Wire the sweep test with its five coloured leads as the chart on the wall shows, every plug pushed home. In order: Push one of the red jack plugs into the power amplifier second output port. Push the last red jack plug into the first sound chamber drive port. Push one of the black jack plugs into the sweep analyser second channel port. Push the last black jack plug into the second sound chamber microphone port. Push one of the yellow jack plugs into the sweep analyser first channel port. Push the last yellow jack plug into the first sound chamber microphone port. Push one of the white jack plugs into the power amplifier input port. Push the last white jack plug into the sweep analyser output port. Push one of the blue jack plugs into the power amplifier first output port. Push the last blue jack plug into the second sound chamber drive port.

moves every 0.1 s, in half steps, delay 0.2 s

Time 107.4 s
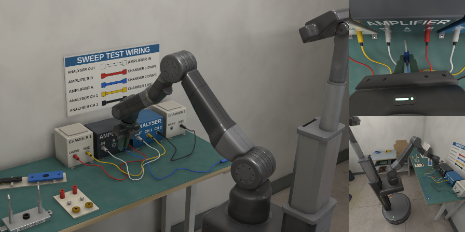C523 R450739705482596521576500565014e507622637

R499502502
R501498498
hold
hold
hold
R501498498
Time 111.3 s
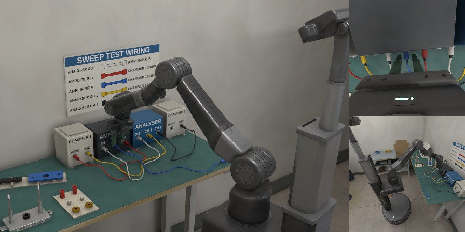C523 R444736714484596522582500558029e503630642

R599474491500536500500
R606492493498536501500
R608498494498538499500
R608500492499538498500
R608500492499538498500
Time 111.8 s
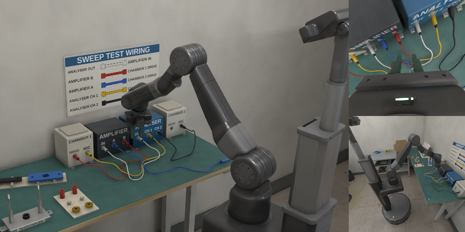C523 R468727711492596526596501528029e515615637

R606500493500538500500
R606500495500538500500
R608498494500536500500
R608500492499536498500
R606500493499538498500
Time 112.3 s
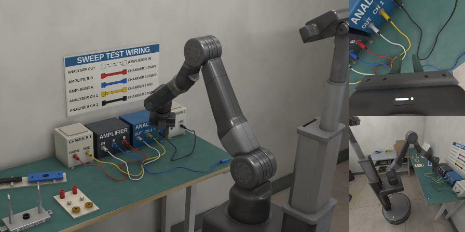C523 R497727710502596527600501492029e527608636

R606500493500538500500
R608500492500538500500
R608500492499538498500
R606500493499538498500
R606504493500536500500
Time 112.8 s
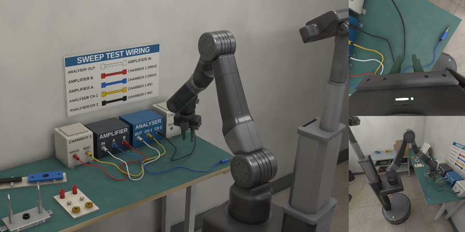C523 R526727708511597524591500458029e539603636

R606512493500536500500
R601522492500538500500
R589542493499538498500
R573556493499534498500
R547558496500526500500
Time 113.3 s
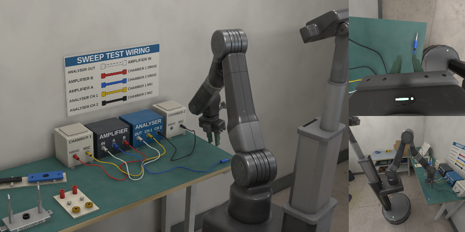C523 R554732707518597518570500429029e549602640

R526546497500518500500
R512526497502510499500
hold
hold
hold
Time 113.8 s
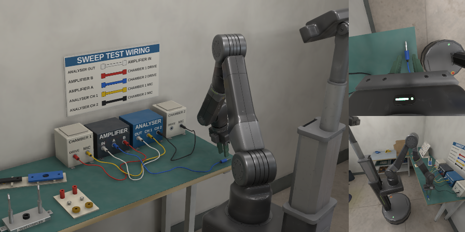C523 R563743706521597515556500417029e551608651

hold
hold
hold
R498498499
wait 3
R501510498
R501524498
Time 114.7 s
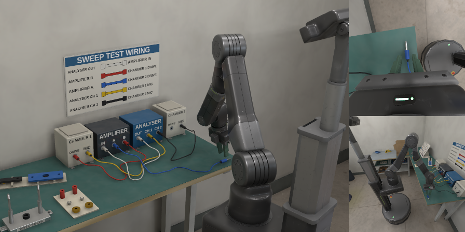C523 R563743707521597515556500417029e551608651

R501532498500498500500
R501534498
R501530496
R499520496500500500500
R499508498
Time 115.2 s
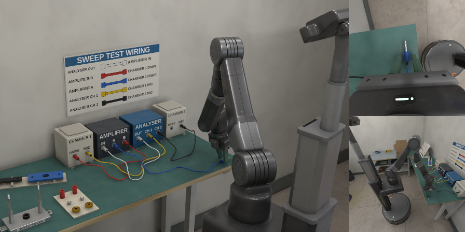C523 R563751706521597515557500418029e550612656

R499502498
hold
R499498498500500500471
hold
hold
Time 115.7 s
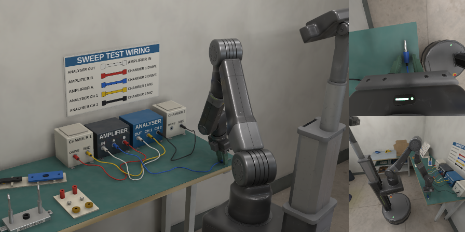C523 R563753706521597515557500418029e549614658

R501498498
hold
hold
R499496498
R498480499500496500500
R496462501500490500500
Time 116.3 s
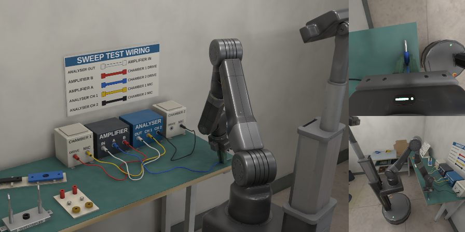C523 R563753706521597515557500418014e549614658

R495446503500480500500
R493438506500470500500
R487438512500464500500
R478442520502464499500
R469454531502464499500
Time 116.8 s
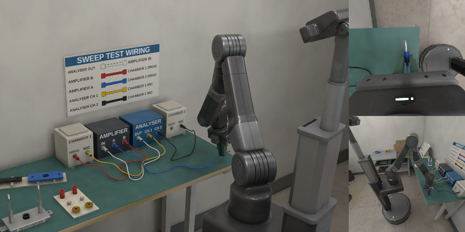C523 R562742708519597517568500427014e551607650

R462466537500462500500
R457478542500462500500
R454486545500464500500
R454494545500464500500
R454500545502462499500
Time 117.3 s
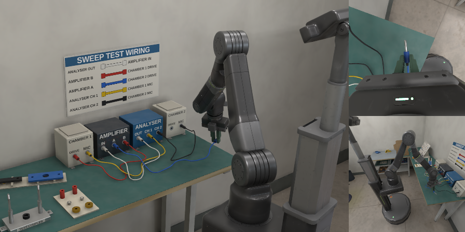C523 R553731717512597523589500455014e551604645

R454502545502462499500
R454504545500464500500
R455504547501464502500
R454506545502462501500
R454506545502462499500
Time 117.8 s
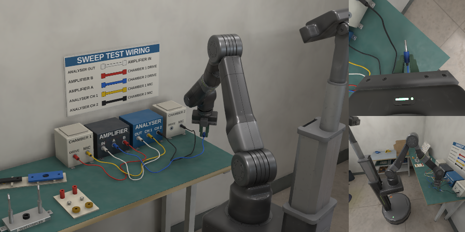C523 R541732730504596526599499488014e547609650

R454504545500464500500
R454504545501464502500
R454504545502462501500
R456508545502462499500
R455514543500464500500
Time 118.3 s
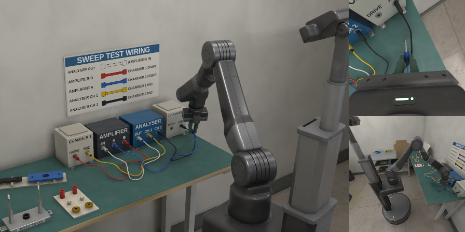C523 R529733742495596526598500519014e543616658

R459520540500464500500
R464526536502466501500
R475528529502474501500
R485526521500484500500
R492514508500492500500
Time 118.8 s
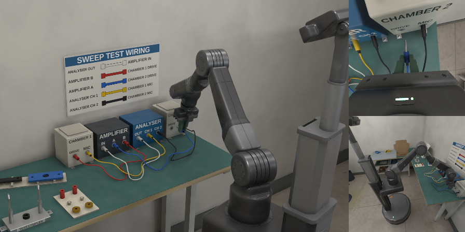C523 R516739755485596523584500554014e539627667

hold
hold
hold
R497498503
R493498506
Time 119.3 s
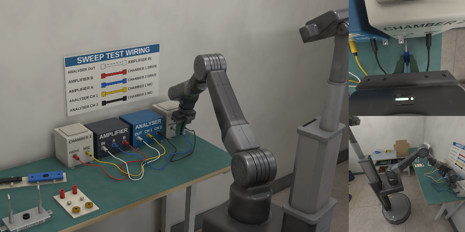C523 R514742758483596522579500561014e538632670

R492498508
R492498508
R490498511
R488496516
R486498518
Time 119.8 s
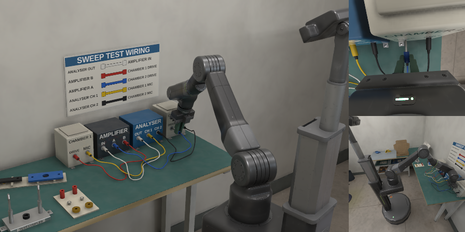C523 R513743760483596522580500561014e537634671

R488498516
R484496519
R483496523
R482498525
R482498525
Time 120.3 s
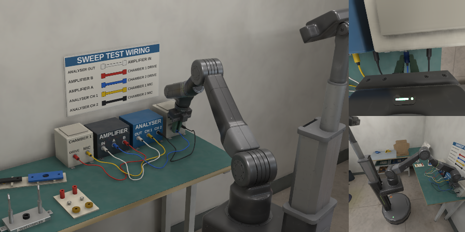C523 R510743763484597520579500561014e535638673

R485498521
R490498515
R492498510
R497498505
R502498499
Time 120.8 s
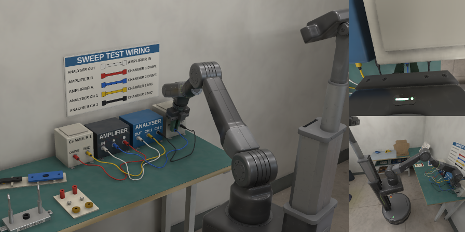C523 R508742766485597519579501561014e534642675

R505498495
hold
hold
R503498495502500501521
hold
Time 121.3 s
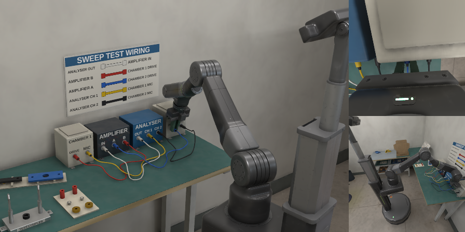C523 R508743766484596521579500561014e534639674

R503498495500500500500
hold
hold
hold
R501494498
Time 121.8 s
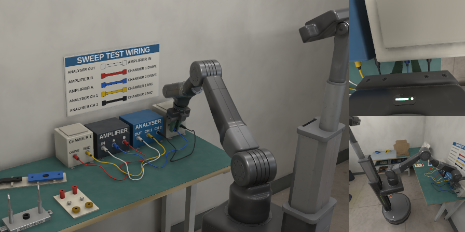C523 R508743766483596521579500561032e534639674

R505480495
R509460487
R516442475
R525432462
R535432452
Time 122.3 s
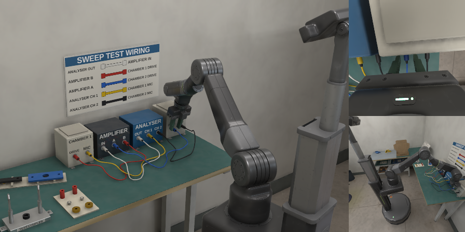C523 R509739764483596522579500561035e536636672

R541436444
R544444441
R542452441
R533464452
R524474467
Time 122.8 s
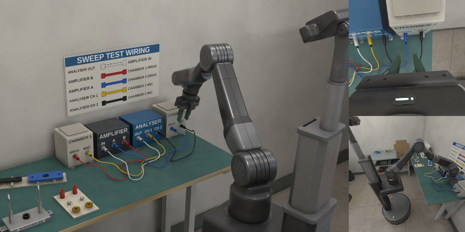C523 R519722752483596522579500561035e543618660

R512486482
hold
hold
hold
hold
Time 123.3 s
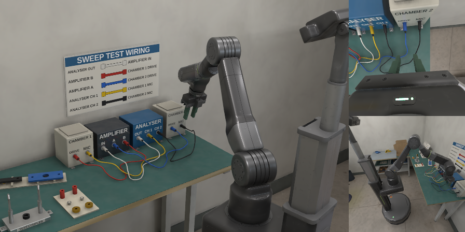C523 R524716745483596522579500561035e547611653

hold
R501498496
hold
hold
hold
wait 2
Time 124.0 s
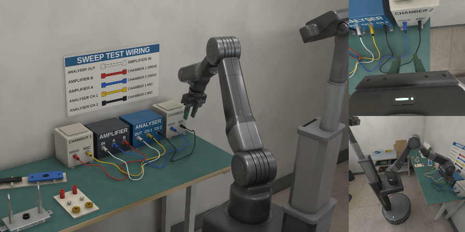C523 R524716744483596522579500561035e547611653

hold
hold
hold
hold
hold
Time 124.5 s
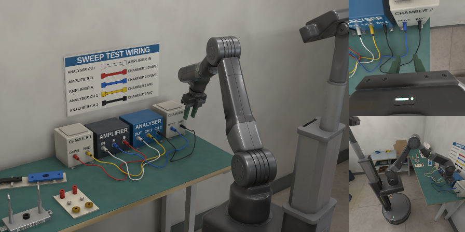C523 R524716744483596522579500561035e547611653

done
